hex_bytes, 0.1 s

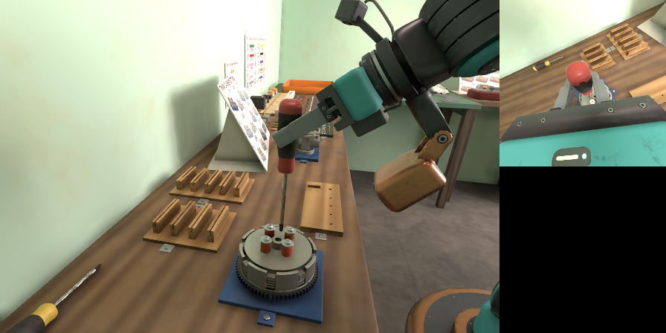R 55 113 381, -71 60 37, 46 0 89, 33. Camera 371, 0 39 92, 100 -1 0

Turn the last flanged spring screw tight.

7F37F3804800800800FFF
